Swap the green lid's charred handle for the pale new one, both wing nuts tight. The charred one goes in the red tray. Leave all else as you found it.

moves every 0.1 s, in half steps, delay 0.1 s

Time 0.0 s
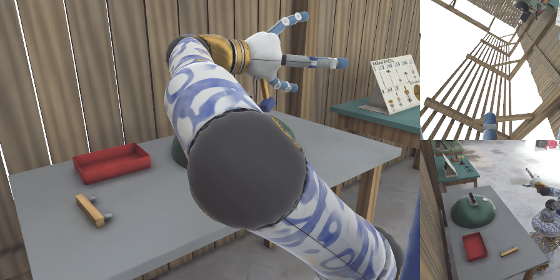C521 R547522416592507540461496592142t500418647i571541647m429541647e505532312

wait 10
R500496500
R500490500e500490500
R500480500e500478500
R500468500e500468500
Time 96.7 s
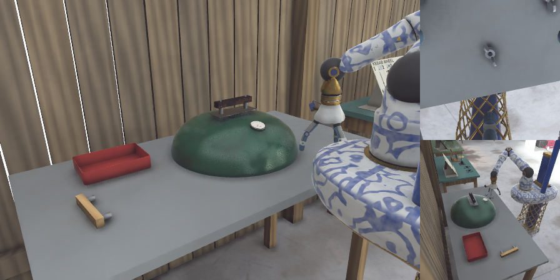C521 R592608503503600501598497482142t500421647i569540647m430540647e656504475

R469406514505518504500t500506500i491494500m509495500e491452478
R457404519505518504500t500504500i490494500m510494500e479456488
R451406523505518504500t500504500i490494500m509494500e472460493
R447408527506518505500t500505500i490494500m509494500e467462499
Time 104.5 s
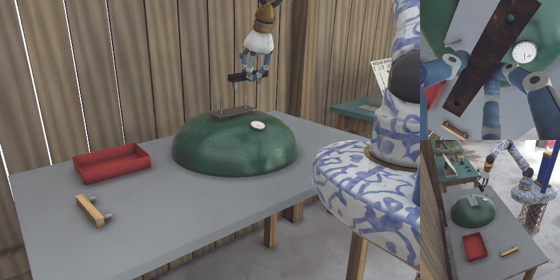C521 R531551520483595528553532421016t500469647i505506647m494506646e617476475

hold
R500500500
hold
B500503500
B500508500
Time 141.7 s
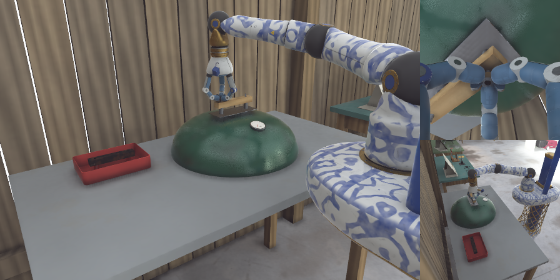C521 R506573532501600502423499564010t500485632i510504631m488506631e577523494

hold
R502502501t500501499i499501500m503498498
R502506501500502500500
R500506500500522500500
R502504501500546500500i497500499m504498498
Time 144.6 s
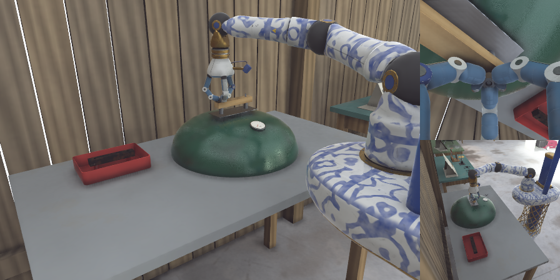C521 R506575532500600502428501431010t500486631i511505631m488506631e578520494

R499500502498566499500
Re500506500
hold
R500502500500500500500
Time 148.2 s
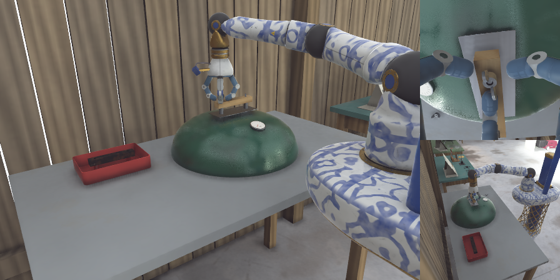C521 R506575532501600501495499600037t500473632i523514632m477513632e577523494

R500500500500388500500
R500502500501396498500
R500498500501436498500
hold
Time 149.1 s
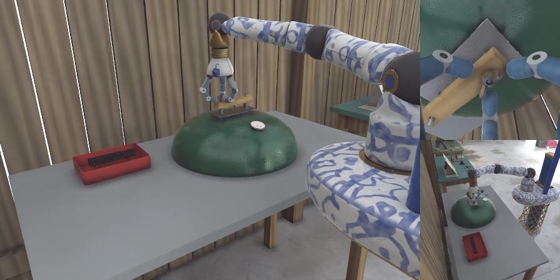C521 R506574532500600501424499565037t500473632i523514632m477513632e577524494

R497498501500508500500t500508500i493496500m507496500
R497498501500508500500t500512500i490494500m510494500
R498500499500506500500t500500499i499499499m501499499
R500500500500506500500t500501498i497498497m504498497
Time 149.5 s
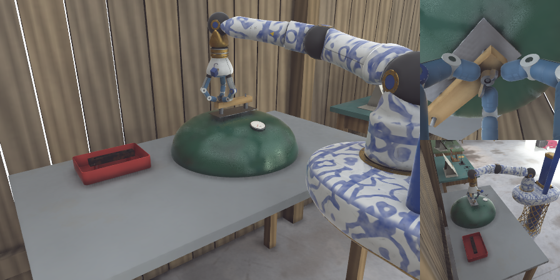C521 R506574533501600501427499568024t500480633i518511633m483510633e577523494

R500500500500510500500t500501500i497498500m503498500
R500498500500526500500t500503501i497498501m503498501
R500498500500546500500t500503501m503499502
R503500499500576500500t500499500m501500500
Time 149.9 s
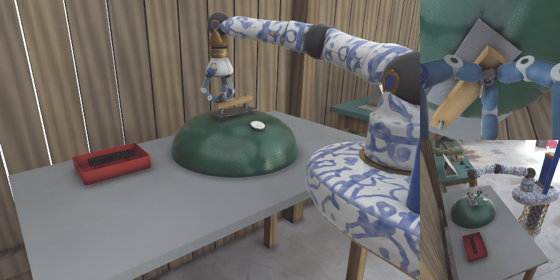C521 R506574533501600501435499576017t500482632i514508632m486508632e576523494

R503500499499600502500t500502499i497498499m503498498e504506502
R503500499499608502500t500504498i494497497m506495496
R503500499499610502500t500506497i493496496m507494495
R501500498500612500500
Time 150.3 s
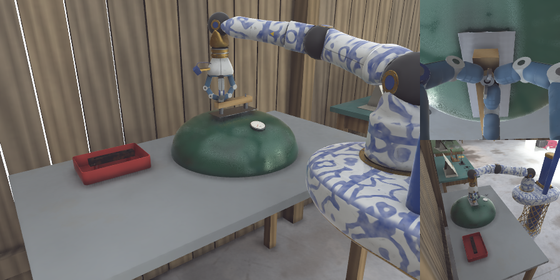C521 R506574533501600501507499600012t500484632i510506631m489509632e577523494

R501500498500612500500t500505498m505494497
R501498498499610502500i497498498m503494497e504502502
R501498498501610503500
R499500497500612500500i497498499m502495498
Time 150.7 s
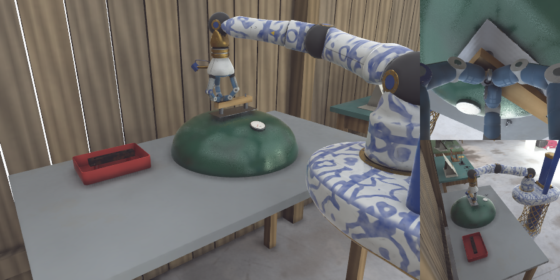C521 R507574533501600501579499561008t500486632i509506630m492508631e577523494

R499498497500612500500t500503499i499498500m501495499
R499498497500612500500t500502499i500499500m500496499
R499500497500610500500t500501500i501499500m499496500e503504499
R497500496500610500500
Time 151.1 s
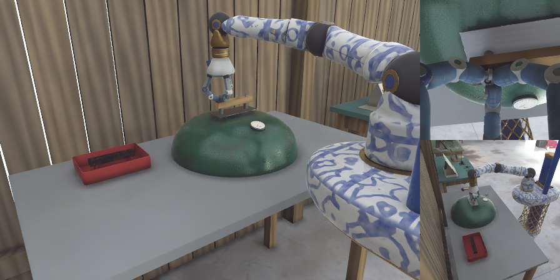C521 R507574532501600501600499491009t500486632i509506631m491509632e577521494

R496500498500610500500i501500500m498497500
R496500498502610501500t500501499
R496500498502612501500i501500501m497497501
R497500501499612502500e498500499
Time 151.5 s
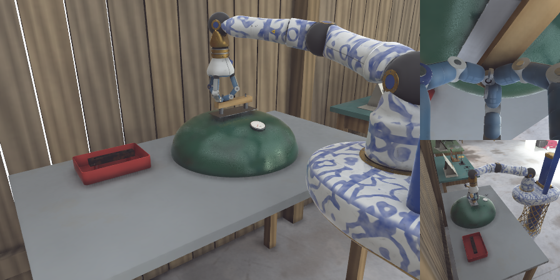C521 R507574532501600502552501414010t500485632i511507631m491509632e578521494

R497500501499610502500
R497500501500610500500t500501500m498497500
R497500501500612500500e494500499
R497500501499612502500t500501500
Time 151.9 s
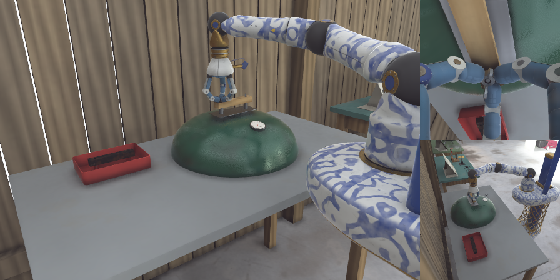C521 R506574532501600501471502404011t500485632i512506632m491509632e577520493

R496500503499610502500
R498500504500610500500t500501499
R498500504500604500500
R499500502500566500500
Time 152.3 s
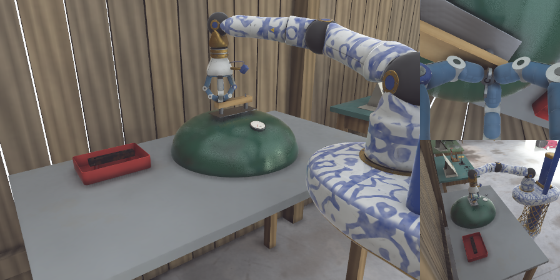C521 R506574532501600501410501457011t500484633i512506632m491509632e577519493

Rt500501500
hold
hold
R502498501500498500500t500500499i501501500m497498500
R504498502500496500500t500496500i505503501m493501501
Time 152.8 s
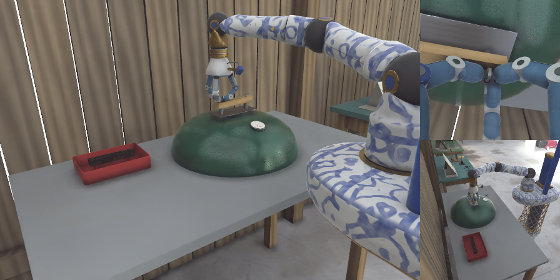C521 R506574532501600501403502475011t500484633i512506632m491508632e577519493

R504498502500494500500t500491501i510506501m488504501
R504498502500492500500t500490500i510506500m487504500e501508503
R502498501500492500500m488503500
R500500500500490500500m493502500
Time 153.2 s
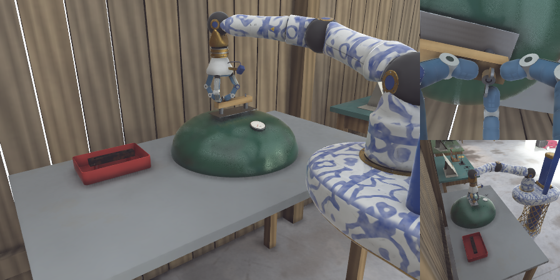C521 R506574532501600501404502471029t500477633i519511633m482512633e577519493

R500500500500474500500m498501500
R500500500500452500500
R500500500500424500500m501500500
R500498500500402500500m501500500
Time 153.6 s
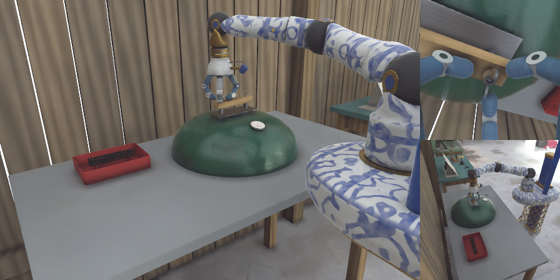C521 R506574532501600501412502452038t500473633i523513632m476513632e577520493

R500498500500392500500
R500500500501390498500
R500500500501388498500e497508501
R500500500500388500500
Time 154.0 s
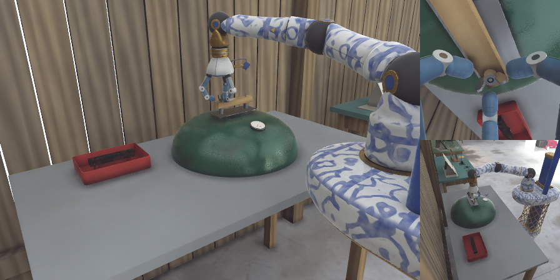C521 R506574532501600501472501404037t500473633i523513632m477513632e577520493

R500500500500388500500
R501500498501390498500
R500500500501390498500
R500500500500388500500e499508502
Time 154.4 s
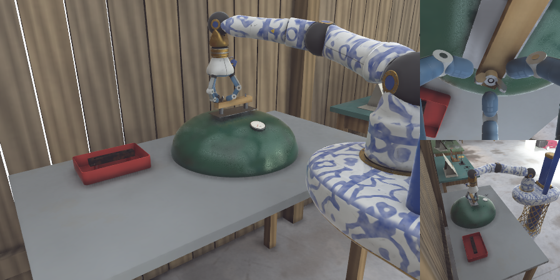C521 R506574532501600501544500410037t500473633i523513632m477513632e577521493

R500498500500388500500
R500498500500390500500
R500500500501390498500
R502500501501390498500
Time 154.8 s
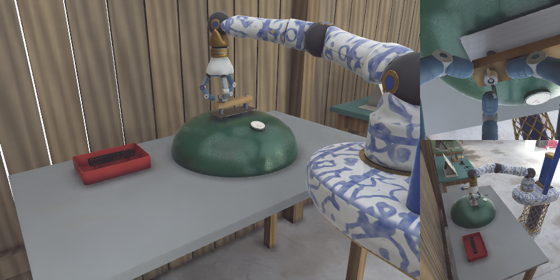C521 R506574532501600501599499484037t500473633i523513632m477513632e577522494

R500498500500388500500e502506501
R500498500500388500500
R500500500500388500500
R500500500500390500500
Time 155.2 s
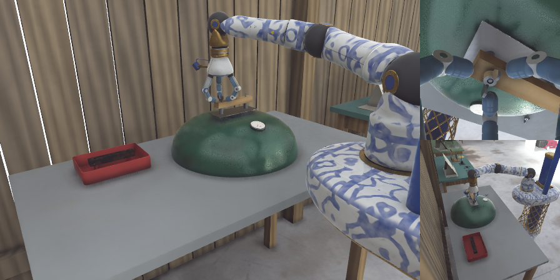C521 R506574532501600501577498563037t500473633i523513632m477513632e577522494

R500500500500390500500
R500500500500390500500e499508502
R500500500501390498500
R500500500501388498500
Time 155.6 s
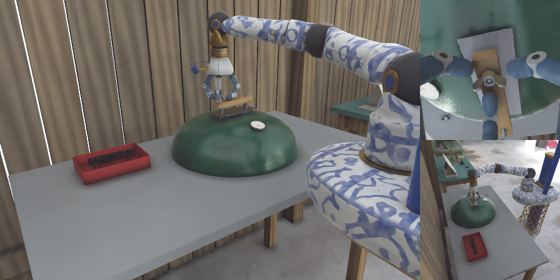C521 R506574532500600501505499600037t500473633i523513632m477513632e577523494

R501500498501388498500
R503500499501398498500
R502500501498436499500
R499498502498476499500
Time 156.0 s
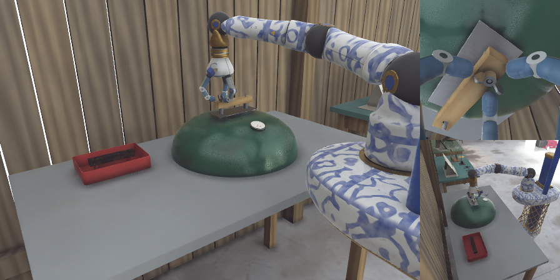C521 R506574532501600502437499577037t500473633i523513632m477513632e577523494

hold
hold
R501502498500496500500t500503500i498499500m502499500
R503502499500490500500t500508500i493496500m507496500
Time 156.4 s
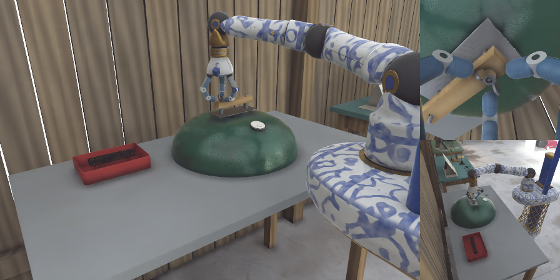C521 R506574532501600501423500563037t500473633i523513632m477513632e577523494

R502500501500494500500t500512500i490494500m510494500
R500500500500502500500t500500499i499499500m501500500
R500500500500506500500t500500499i498499498m502499498
R500500500500510500500t500501497i497498496m503498496e499510502
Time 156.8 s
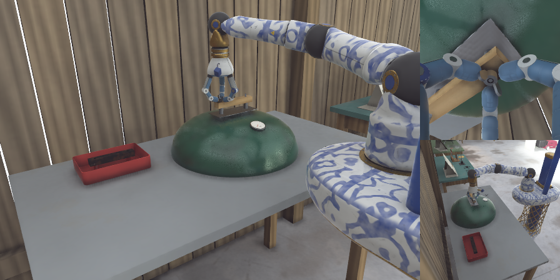C521 R507574532501600501421500561021t500481633i516509633m484509633e577523494

R500498500500526500500t500505497i493496496m507496496e497506501
R499500497500548500500
R499498497500576500500t500505498
R498498499500600500500t500505499m502499500
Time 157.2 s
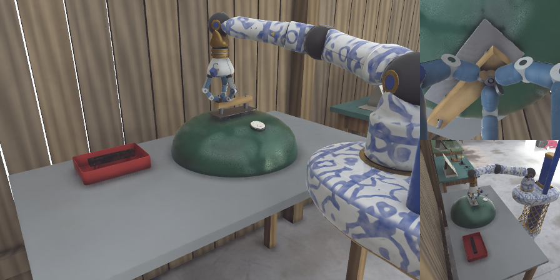C521 R507574532501600501431500572017t500480631i513507629m487508629e577524494

R500498500500612500500t500506498i498498499m502499500
R500498500500614500500i497497499e498502499
R498500499500614500500t500506498m503498499
R498500499500614500500i496496499
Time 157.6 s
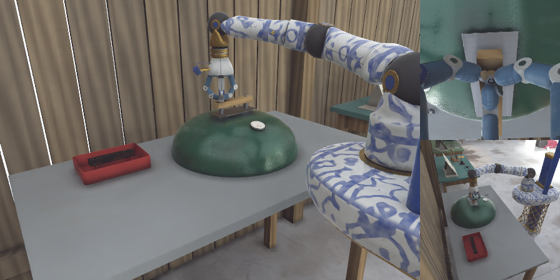C521 R506574532502600501509499600014t500482632i512507630m489507629e577523494

R500500500502614501500i496496498
R500500500502612501500t500505497e502500501
R498500499499612502500
R498500499499614502500
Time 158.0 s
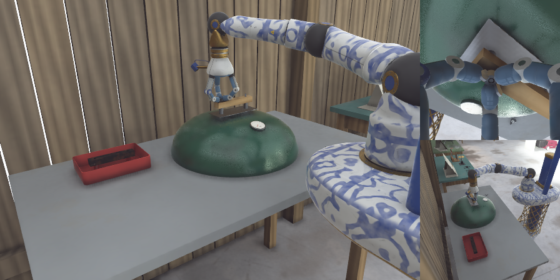C521 R506574532502600501581498558012t500484632i512507631m489506629e577522494

R498500499500614500500e498500499
R498500499500614500500
R497500501500612500500
R497500501500612500500
